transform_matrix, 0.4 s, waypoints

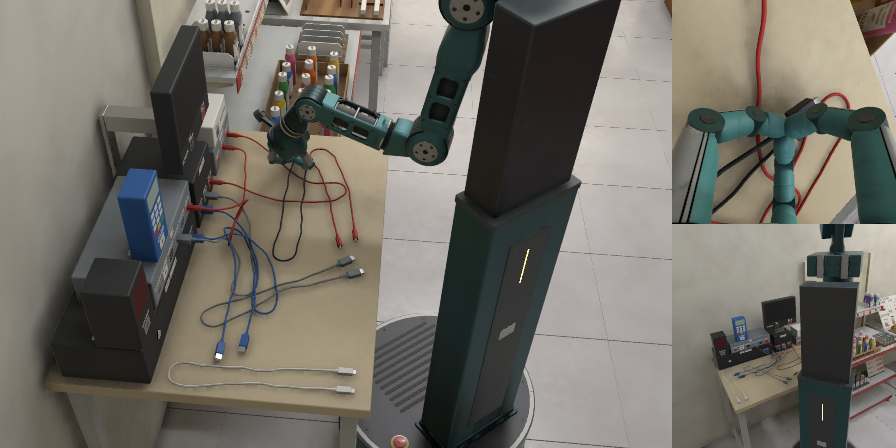R 415 182 29, 32 -32 -89, -31 -93 22, 1, tips 0 -6 137, 8 4 134, -10 6 136. Base. Camera -850 950 1220, 59 -42 -69, -57 -82 1
matrix: 0.897 -0.306 0.320 0.415 -0.201 -0.925 -0.322 0.182 0.395 0.225 -0.891 0.029; gripper: 0.001; thumb: 0.000 -0.006 0.137; index: 0.008 0.004 0.134; middle: -0.010 0.006 0.136
base: 0.000 0.000 0.000

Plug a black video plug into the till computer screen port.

matrix: 0.910 -0.173 0.377 0.387 -0.078 -0.965 -0.252 0.226 0.408 0.200 -0.891 0.060; gripper: 0.000; thumb: 0.000 0.008 0.125; index: -0.006 -0.004 0.122; middle: 0.007 -0.004 0.121
